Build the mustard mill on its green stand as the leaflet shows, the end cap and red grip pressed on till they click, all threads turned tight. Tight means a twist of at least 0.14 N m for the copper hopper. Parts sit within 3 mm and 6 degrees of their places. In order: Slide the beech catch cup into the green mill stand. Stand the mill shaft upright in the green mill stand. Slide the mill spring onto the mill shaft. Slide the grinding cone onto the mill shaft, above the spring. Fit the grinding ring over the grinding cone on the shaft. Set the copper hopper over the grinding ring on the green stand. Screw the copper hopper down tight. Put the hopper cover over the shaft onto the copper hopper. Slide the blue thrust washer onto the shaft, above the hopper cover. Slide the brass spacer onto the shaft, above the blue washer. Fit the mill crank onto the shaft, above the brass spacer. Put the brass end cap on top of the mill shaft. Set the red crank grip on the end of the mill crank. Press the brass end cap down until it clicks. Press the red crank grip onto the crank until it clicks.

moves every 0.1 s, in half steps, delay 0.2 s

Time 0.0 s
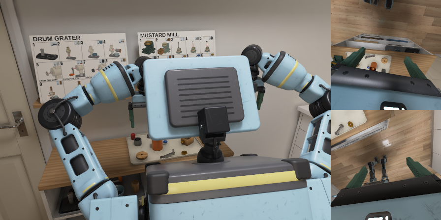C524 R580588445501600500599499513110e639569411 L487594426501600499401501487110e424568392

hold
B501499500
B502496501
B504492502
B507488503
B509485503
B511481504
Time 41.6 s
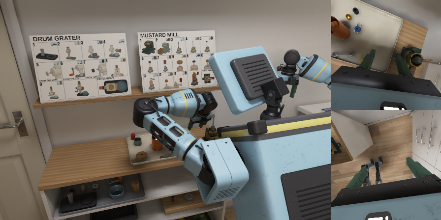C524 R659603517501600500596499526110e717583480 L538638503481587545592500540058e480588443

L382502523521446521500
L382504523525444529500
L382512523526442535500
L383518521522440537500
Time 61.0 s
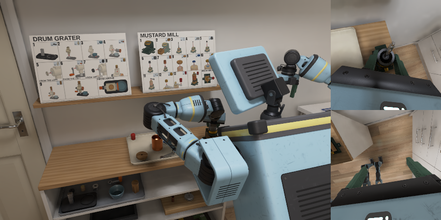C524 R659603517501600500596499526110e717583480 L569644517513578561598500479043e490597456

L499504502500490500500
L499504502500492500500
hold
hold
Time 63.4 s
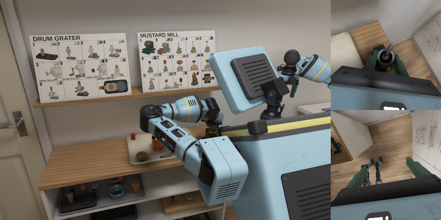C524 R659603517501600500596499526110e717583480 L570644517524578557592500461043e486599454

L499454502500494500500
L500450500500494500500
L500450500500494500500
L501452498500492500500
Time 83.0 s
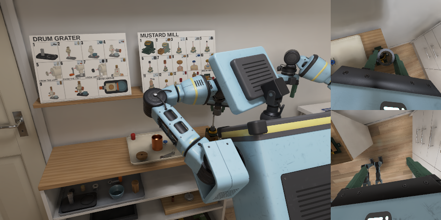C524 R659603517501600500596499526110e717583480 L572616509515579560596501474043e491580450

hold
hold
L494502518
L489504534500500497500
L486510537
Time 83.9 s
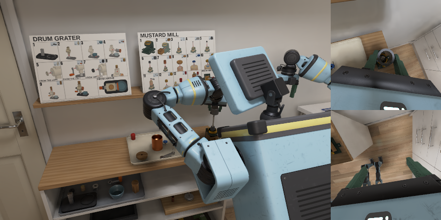C524 R659603517501600500596499526110e717583480 L569618516516579559596500474043e490583451

L500566500
L500570500
L500568500
L500556500
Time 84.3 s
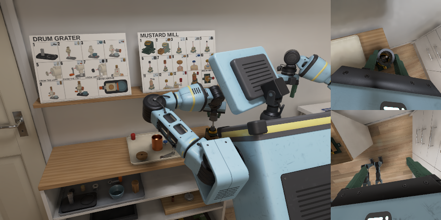C524 R659603517501600500596499526110e717583480 L569630517516579559596500474043e489588453

L500542500e499514504
L501530498
L500524500
L500518500
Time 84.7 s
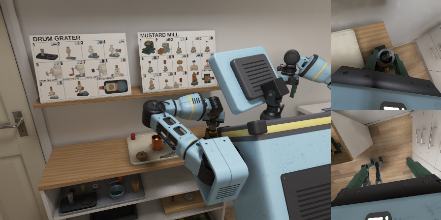C524 R659603517501600500596499526110e717583480 L569643517516579559596500474043e489594455

L500518500
hold
L500518500
hold
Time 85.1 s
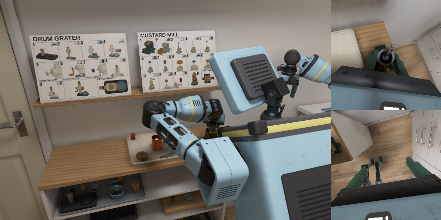C524 R659603517501600500596499526110e717583480 L569644517516577561596501474043e489595455

L500514500496498499500
L499510502496494499500
L499506502496490499500
L500504500496490499500
L500504500497494500500
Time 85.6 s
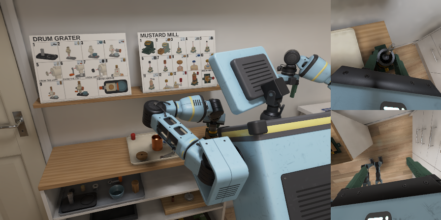C524 R659603517501600500596499526110e717583480 L569644517514578561597501476043e489595455

hold
hold
L498504499499504502500
L500504500499508502500
L500504500497508500500
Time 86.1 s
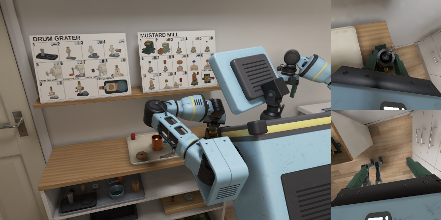C524 R659603517501600500596499526110e717583480 L569644517512578561598500480043e490594456

L499502502498508499500
L500502500500510500500
L500502500500510500500
L500502503500510500500
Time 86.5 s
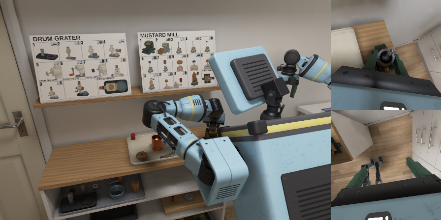C524 R659603517501600500596499526110e717583480 L569644517516579560597500474043e489595455

L500502503500508500500
hold
L499500504500502500500
hold
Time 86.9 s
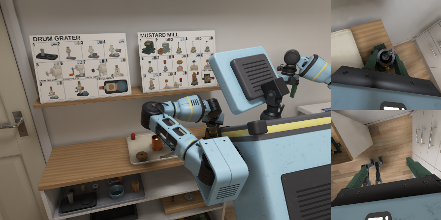C524 R659603517501600500596499526110e717583480 L570644516520579558595500468043e487596454

hold
L499500504502496501500
L499500504502492501500
L499500504502492501500
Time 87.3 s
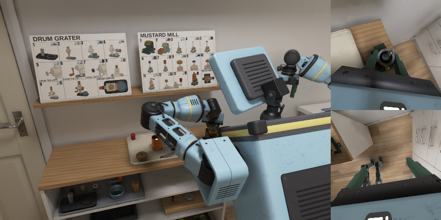C524 R659603517501600500596499526110e717583480 L570644516521579558594500467043e487596454

L498502503500492500500
L498502503500490500500
L498502503500490500500
L498502503500490500500
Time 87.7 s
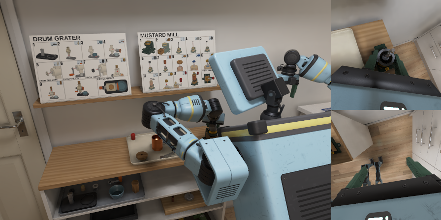C524 R659603517501600500596499526110e717583480 L570644516517579559596500472043e489595455

L498502503500490500500
L499502502500490500500
L499502502500488500500
L499502502500488500500
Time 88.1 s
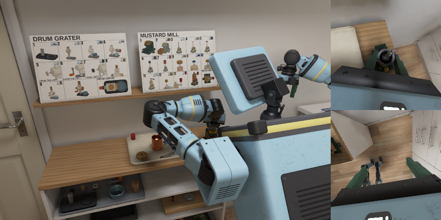C524 R659603517501600500596499526110e717583480 L569644516513579560598500479043e490595456

L499502502498490499500
L500504500497494500500
hold
hold
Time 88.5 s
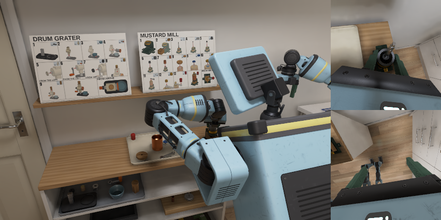C524 R659603517501600500596499526110e717583480 L569644517509578562599500486043e492594457

L500504497498502499500
L501504498498506499500
L501504498497508500500
L500504500497510500500
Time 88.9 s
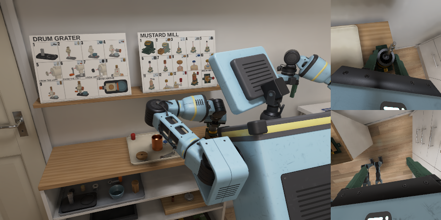C524 R659603517501600500596499526110e717583480 L569644517509578562599500485043e492594457

L500504500500510500500
L500504500500510500500
L500504500498510499500
L502504501498508499500
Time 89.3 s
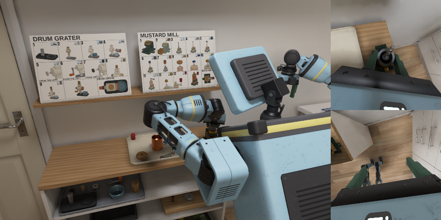C524 R659603517501600500596499526110e717583480 L569644517513578561598501478043e490595456

L502504501499508502500
L502504501499510502500
L499502502498510499500
L499502502500510500500
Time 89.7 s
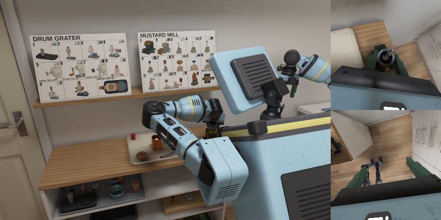C524 R659603517501600500596499526110e717583480 L570644516517579559596501472043e489596455

L500502503500510500500
L499502504500510500500
L499500504502510501500
L499500504503508500500
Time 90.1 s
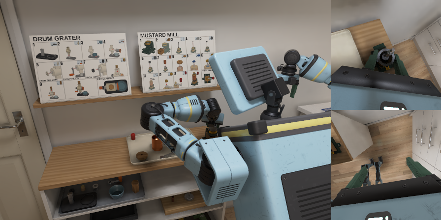C524 R659603517501600500596499526110e717583480 L570644516522579557594500465043e487597454

hold
hold
L499506504502498501500e502496501
L498512506502492501500e506496505
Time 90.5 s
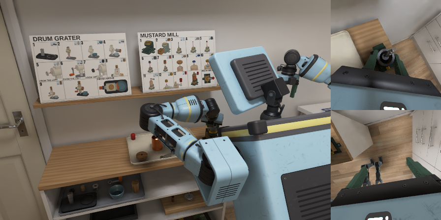C524 R659603517501600500596499526110e717583480 L570644516524579557592500461043e486597453

hold
hold
L499498504503498500500
hold
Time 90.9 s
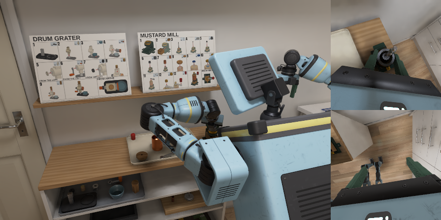C524 R659603517501600500596499526110e717583480 L570646516522579557593500464043e487597454

hold
L499500504500500500533
hold
hold
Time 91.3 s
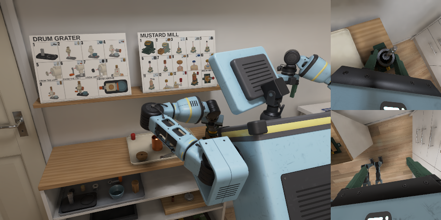C524 R659603517501600500596499526110e717583480 L570646516522579558594500465043e487597454

hold
L500500503
hold
hold
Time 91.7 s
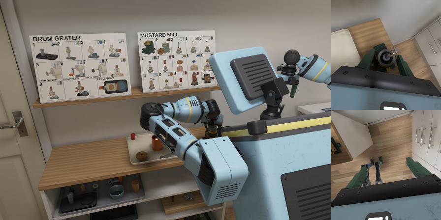C524 R659603517501600500596499526110e717583480 L569646517522579557594500465070e487597454

hold
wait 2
L495488486
L487474470
L463470459499498502500
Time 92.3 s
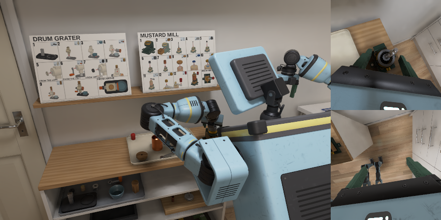C524 R659603517501600500596499526110e717583480 L569646516522579558594500465076e487597454

L437476457497494500500
L411486462494492501500
L392496470493492502500e439504415
L383500476493490502500
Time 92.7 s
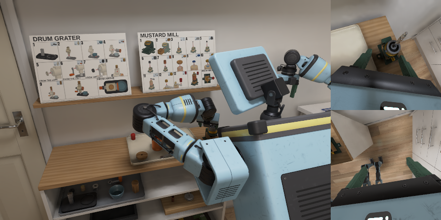C524 R659603517501600500596499526110e717583480 L559640508520580557595500468076e480595446

L380500479493488502500
L382500480494488501500
L381500482496486502500
L379500483497484500500e472520415
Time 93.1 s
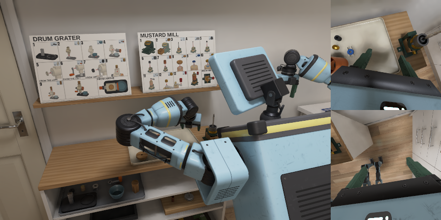C524 R659603517501600500596499526110e717583480 L533640503514582555597500475076e466598426

L381504485497482500500e480518424
L385516485496480502500e486520436
L391530487493480502500
L420534492493484500500
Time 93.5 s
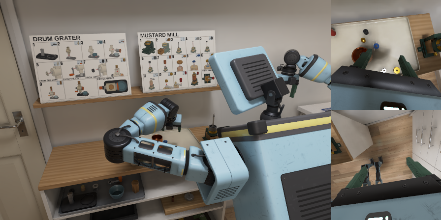C524 R659603517501600500596499526110e717583480 L507640499507584555599500488076e460603408

L451534495493486500500
L477520500
hold
L500500500
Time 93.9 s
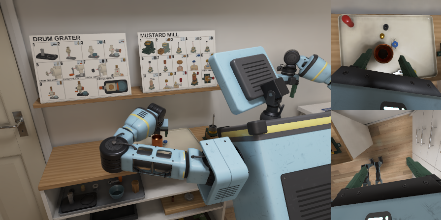C524 R659603517501600500596499526110e717583480 L491648498501586551600499499076e458607400

hold
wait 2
L499514502498500499500
L498528503
L496536505
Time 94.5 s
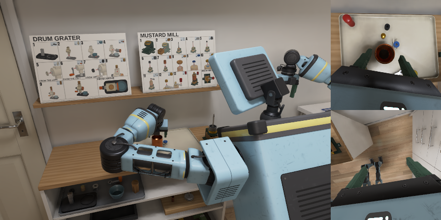C524 R659603517501600500596499526110e717583480 L491648498501586551600500499076e458607400

L499538504
L501534506
L501528506
L500516503
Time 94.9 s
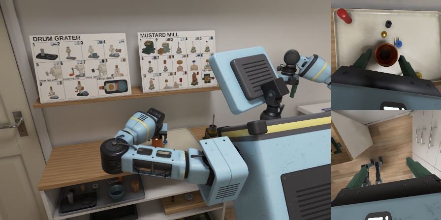C524 R659603517501600500596499526110e717583480 L490655499501587550600499499076e458609401

L500506500
hold
hold
L500500500500500500477
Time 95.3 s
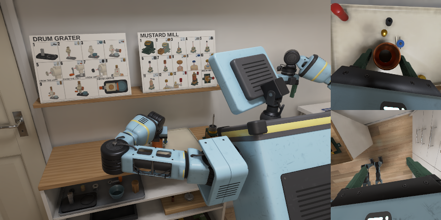C524 R659603517501600500596499526110e717583480 L490659500501587550600499499076e458610402

hold
hold
hold
hold
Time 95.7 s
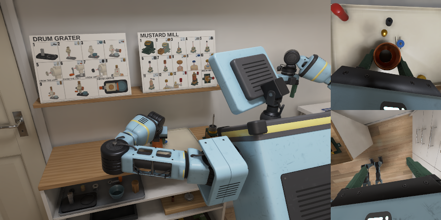C524 R659603517501600500596499526110e717583480 L490659500501587550600499499060e458610401

L500500500500500500493
L500500500500500500504
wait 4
L503488500
L507474500
L526462505
L550454508e507474530
L570442511
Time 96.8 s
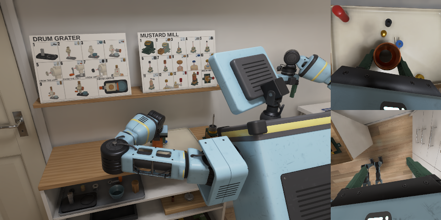C524 R659603517501600500596499526110e717583480 L491656500501587550600499499059e458610402

L583430513497498500500
L586426516497496500500
L588426517498494499500
L588428517498494499500e538442569
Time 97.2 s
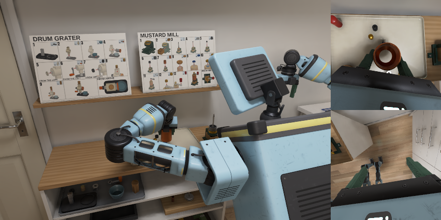C524 R659603517501600500596499526110e717583480 L505644502501587549600499500059e460603412

L587428518500494500500e548436569
L587428521500494500500e552442567
L590430521500494500500e560442566
L590432521500492500500e567450567
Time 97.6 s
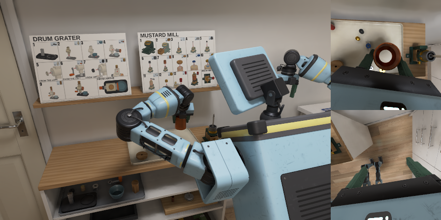C524 R659603517501600500596499526110e717583480 L525628505498588548600499505059e469590427

L591434522503492500500e571466569
L596442526503490500500e579464565
L598452527504488501500e587458557
L595474524504488501500e586464548
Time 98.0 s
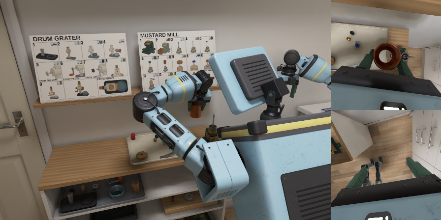C524 R659603517501600500596499526110e717583480 L545613510496588548599499510059e484580442

L584498522503486500500e578478542
L556522515503486500500e554494531
L530534507500490500500e528504519
L510524503
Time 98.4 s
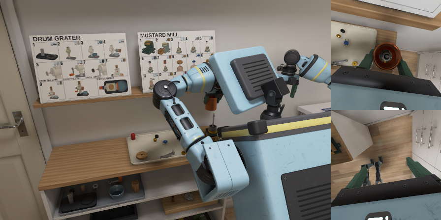C524 R659603517501600500596499526110e717583480 L566607515490587549598500520059e503572454

hold
hold
hold
hold
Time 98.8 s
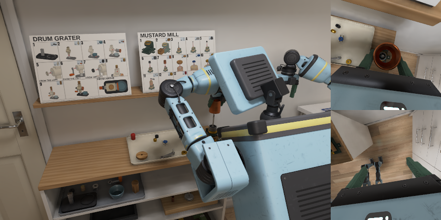C524 R659603517501600500596499526110e717583480 L569612516488587548597500525059e507573456

L500512497501498498500
L498528496
L498536499
L500540500
L500554500
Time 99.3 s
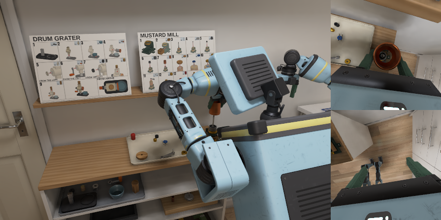C524 R659603517501600500596499526110e717583480 L569615516488587549597499526059e506574457

L500564500
L500568500e494526511
L500564500e497524510
L500550500e498520509
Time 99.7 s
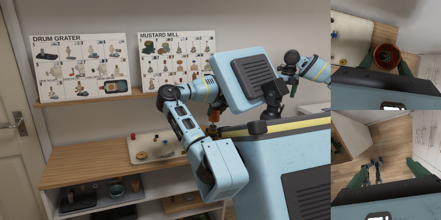C524 R659603517501600500596499526110e717583480 L569627516488587549597499526059e504580459

L500536500
L501530498
L501524498
L501516498
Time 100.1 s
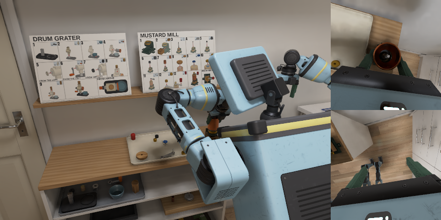C524 R659603517501600500596499526110e717583480 L569638516488587548597499526059e504584461

hold
hold
L498498499
L498482499
